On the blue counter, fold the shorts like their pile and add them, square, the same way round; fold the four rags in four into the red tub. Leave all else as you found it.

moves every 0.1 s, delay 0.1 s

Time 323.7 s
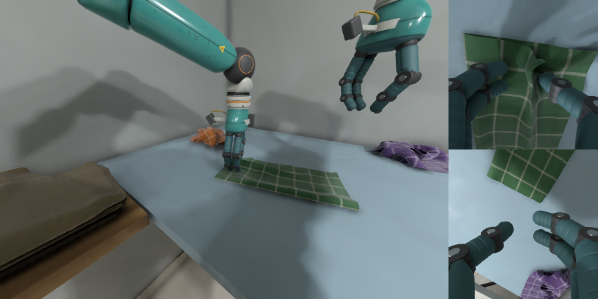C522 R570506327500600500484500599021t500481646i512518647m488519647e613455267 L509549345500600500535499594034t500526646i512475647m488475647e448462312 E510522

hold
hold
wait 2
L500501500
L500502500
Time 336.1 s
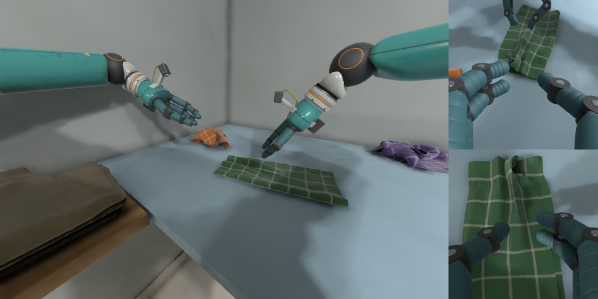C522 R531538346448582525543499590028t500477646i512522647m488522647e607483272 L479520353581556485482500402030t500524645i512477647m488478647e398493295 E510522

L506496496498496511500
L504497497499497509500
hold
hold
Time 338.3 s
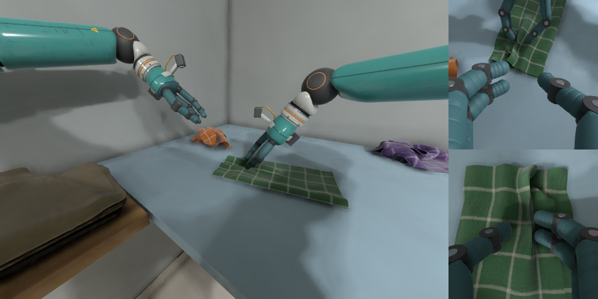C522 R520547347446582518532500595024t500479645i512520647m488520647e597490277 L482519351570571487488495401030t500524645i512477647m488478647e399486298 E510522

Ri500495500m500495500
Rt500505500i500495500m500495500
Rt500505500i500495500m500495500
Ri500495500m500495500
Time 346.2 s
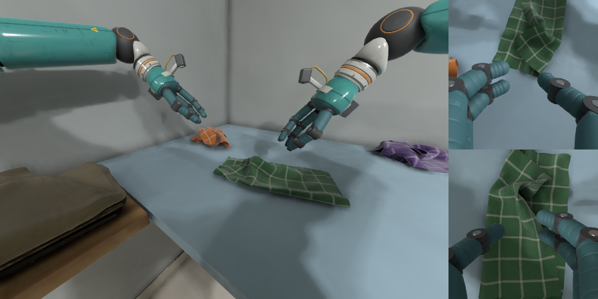C522 R540527333444582511520500598036t500471642i512524648m488525648e615479266 L482519351570571487488495401030t500524645i512477647m488478647e399486298 E510522

R507497497500499500500t500502502m500499499
R502499499i500499499
Ri500499500
Rt500501501m500499500
Rt500501501i500499500
Rt500496502i500504501m500504501
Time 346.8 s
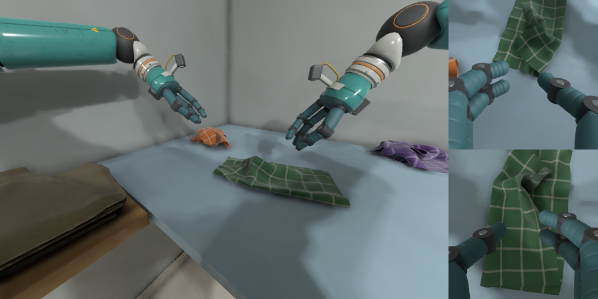C522 R543526332443582510518500598034t500474645i512524647m488525647e617479264 L482519351570571487488495401030t500524645i512477647m488478647e399486298 E510522

Rt500485505i500519504m500519504
Rt500464504i500535503m500537502
Rt500458499i500538499m500540498
Rt500469497i500533496m500531496
Rt500483496m500518496
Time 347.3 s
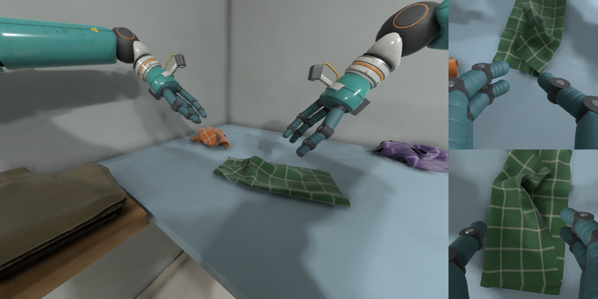C522 R543526332443582510518500598096t500443650i512554651m488556651e617479264 L482519351570571487488495401030t500524645i512477647m488478647e399486298 E510522

Rt500491497i500510497
hold
Rt500498499
Lt500505502i500495501m500494501
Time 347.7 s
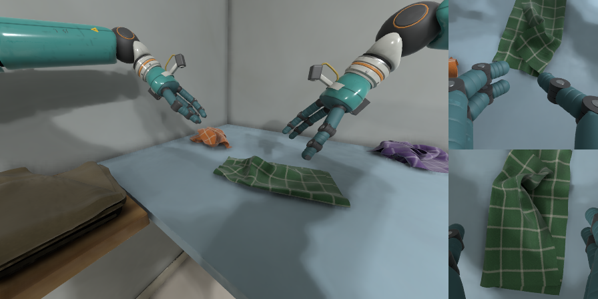C522 R543526332443582510518500598126t500425645i512574647m488573647e617479264 L482519351570571487488495401030t500524645i512477647m488478647e399486298 E510522

Lt500520505i500480504m500480504
Lt500536504i500462503m500462503
Lt500540499i500458499m500458499
Lt500532495
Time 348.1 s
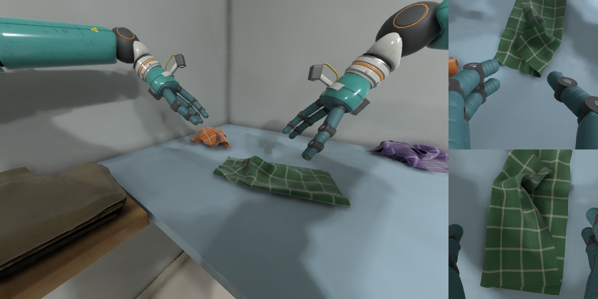C522 R543526332443582510518500598126t500424645i512574646m488574647e617479264 L482519351570571487488495401066t500542650i512459651m488459651e399486298 E510522

Li500482496m500482496
Lt500509497
hold
hold
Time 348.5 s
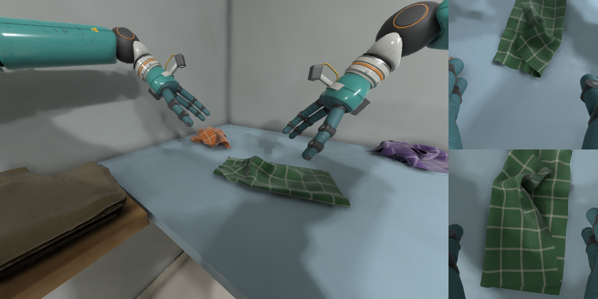C522 R543526332443582510518500598126t500424645i512574646m488574647e617479264 L482519351570571487488495401126t500573646i512428647m488428647e399486298 E510522

R502500500500500502500t500504500i500497500m500498499 L502501500498497502500t500497500i500502499m500502499
R504499499500500503500t500512500i500489500m500490499 L505502501496493504500t500487500i500510499m500510499
R507498498501500504500t500513500i500488500m500489500 L508503501495490506500i500511500m500511500
R508497498502500506500t500511500i500488500m500488500e508500491 L510504501493487507500t500489500i500511500m500511500
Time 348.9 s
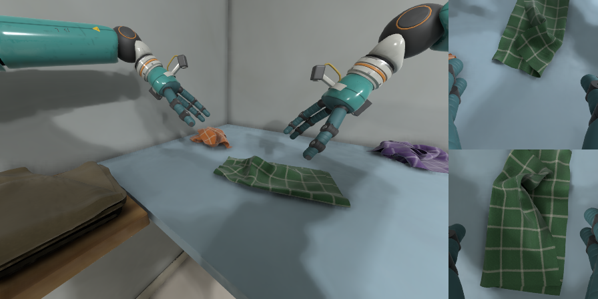C522 R544526332442581510518501598124t500429646i512570647m488570647e618479263 L483519351568572489493491401123t500570646i512431647m488431647e399486298 E510522

R508498498501500506500t500508500i500489500m500488500 L510504501493486508500t500493500i500512500m500512500
R508498498501500506500t500506500i500488500m500488500 L510504502493486508500t500494500i500511500m500511500
R508497498501500507500t500505500i500488500m500488500 L510505502493486508500t500495500i500511500m500511500
R508498498501500507500t500505500i500488500m500488500 L510505502493486509500t500495500i500511500m500512500
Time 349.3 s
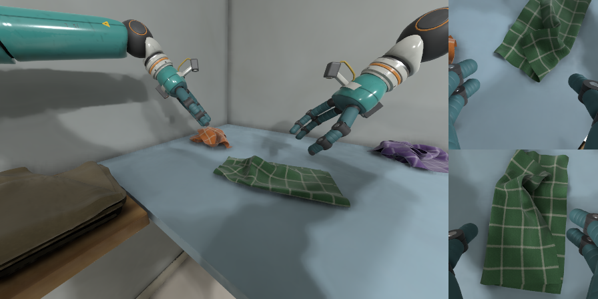C522 R547525331435575512518500598096t500442646i512555647m488554647e621480258 L487521352561579494515482403096t500558646i512445647m488445647e402483300 E510522

R508498498501500506500t500507500i500488500m500488500 L511504502493485509500t500493500i500511500m500512500
R508497498501500506500t500508500i500488500m500488500 L510505502493485508500t500492500i500512500m500512500
R508498498501500506500t500509500i500488500m500488500 L510505502493486508500t500491500i500512500m500512500
R508498498501500507500t500509500i500488500m500488500 L510504502493486508500t500491500i500512500m500512500
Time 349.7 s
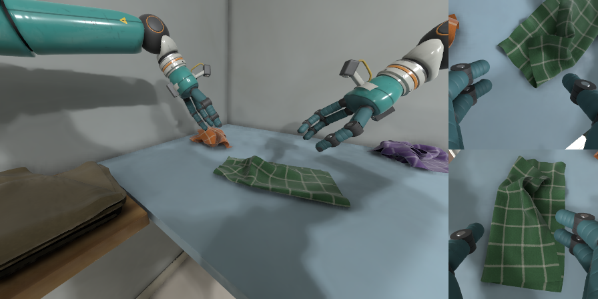C522 R550524330428568513518500598074t500449646i512540647m488540647e624483254 L491523353551586498539475411075t500551646i512458647m488459647e407480303 E510522

R508498498501500507500t500509500i500488500m500488500 L510504502493486508500t500491500i500512500m500512500
R508498498501500506500t500509500i500495500m500495500 L510505501492486508500t500491500i500505500m500505500
R508497498501500506500t500511500i500495500m500495500 L510505502493486508500t500489500i500506500m500505500
R508498498501500506500t500512500 L511505502493486509500t500488500m500503500
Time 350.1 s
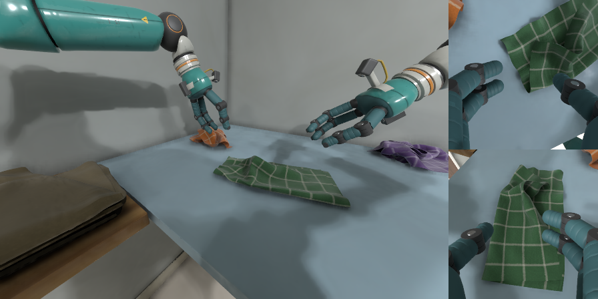C522 R554522329421560514518500598051t500460646i512528647m488528647e625485251 L496525354540592498560472425052t500540646i512471647m488472647e415478307 E510522

R508498498501500506500t500502499i500497499m500497499 L511505502493486509500t500498500i500502500m500502500
R508498497501500507500t500511497i500490497m500490497 L510505502493485508500t500493498i500508498m500508498
R508498497501500507500t500503500i500499500m500499500 L509505501494485507500t500496500i500501500m500501500
R508498498501500506500t500511498i500494499m500494499 L508506501496485506500t500492499i500505499m500505499
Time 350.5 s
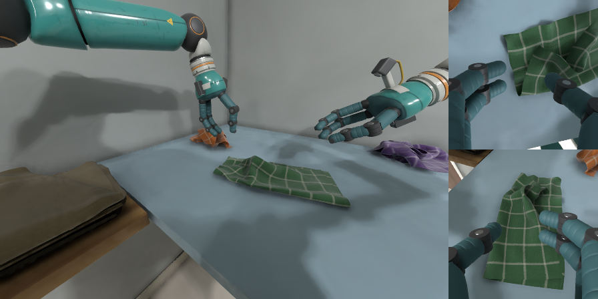C522 R557521328416552515518500598038t500469645i512524646m488524646e627488247 L500528355529596496579474444040t500532646i512475647m488475647e425476310 E510522

R507498498501500506500t500500501i500505501m500505501 L506507502497484506500t500485496i500510497m500510497
R507498498501500506500i500504501m500504501 L504508501498483505500t500499500i500498500m500498500
R508498498501500506500 L505508500499483505500m500495501
R507498498501500507500 L505508501499483505500i500493502
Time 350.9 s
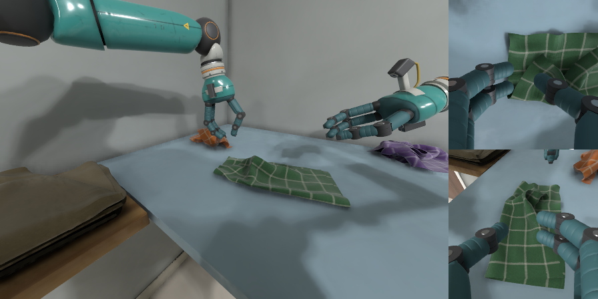C522 R561520327411544516518500598032t500475645i512523646m488523646e627491244 L503531355521598497592479466020t500519643i512482645m488482645e431475311 E510522

R507498498501500507500 L505508501498483505500
R508498498501500506500 L504508501498483505500
R508498498502500506500 L504508501499483505500
R507498498501500506500 L505508501499483505500
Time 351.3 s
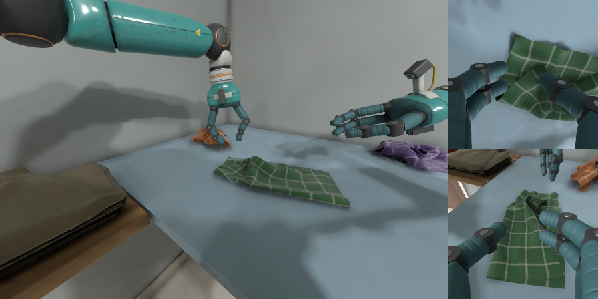C522 R564519326408534517518500598035t500473645i512525647m488525647e627494242 L504534356514599499599486492033t500526645i512475647m488475646e436476312 E510522

R507498498501500506500 L505508501499483505500
R508497498501500507500e497512496 L505508501498483505500
R508498498501500507500e496515496 L505508501498483505500
R507499498501500506500e496513497 L505507501499483505500
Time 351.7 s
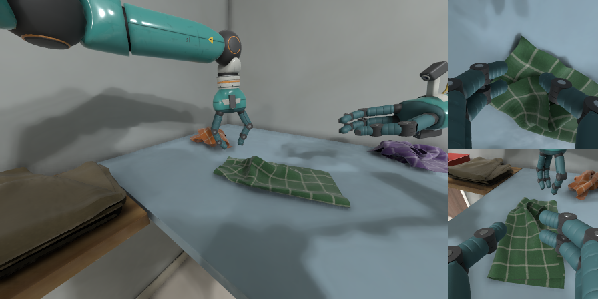C522 R567517325405525518518500598035t500473645i512525647m488525647e627498240 L506538356506600500598494519033t500526645i512475647m488475646e443476312 E510522

R506498499501500505500e496510498 L504506501499486504500
R504498499501500503500e496508499 L502504501499491502500
L500503500500496501500
R500500500500500501500
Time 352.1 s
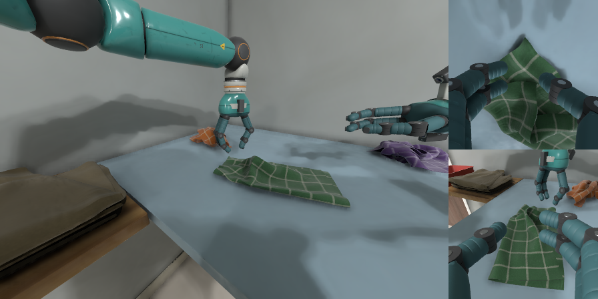C522 R570516324403517518518500598035t500473645i512525647m488525647e625503239 L508541357500600499592500539033t500526645i512475647m488475646e449477311 E510522

hold
R500500500 L500500500500500500500
hold
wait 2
L502507498
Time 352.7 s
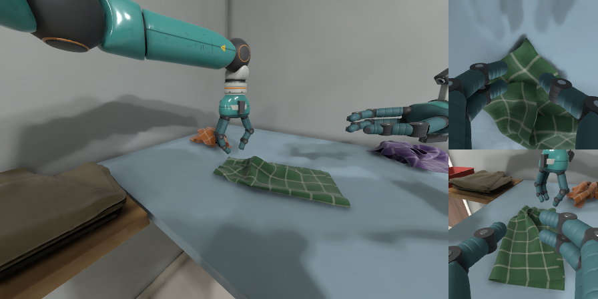C522 R570517324403517518518500598035t500473645i512525647m488525647e625503239 L508541357500600499592500539033t500526645i512475647m488475646e449477311 E510522

L503514497
L503518496
L502516497
L501510497
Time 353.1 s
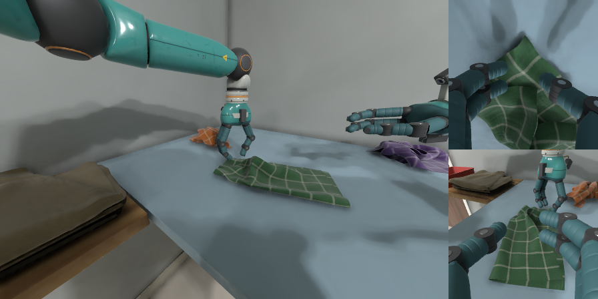C522 R570517324403517518518500598035t500473645i512525647m488525647e625503239 L509547355500600499592500539033t500526645i512475647m488475646e450480311 E510522

hold
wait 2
L500501500
L500502500
L500503500
